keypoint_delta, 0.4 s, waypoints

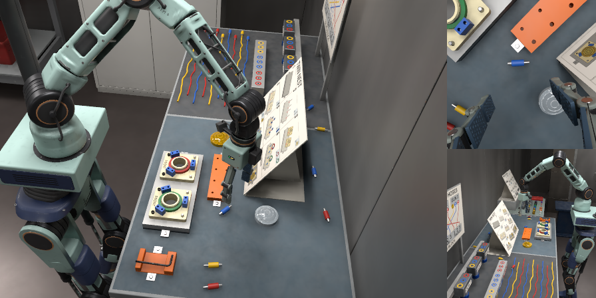R 76 864 733, -2 100 -1, 57 2 82, 87. Base. Camera 1001, 3 70 71, 100 -4 0

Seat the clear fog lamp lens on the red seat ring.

R596514493482500521525498481
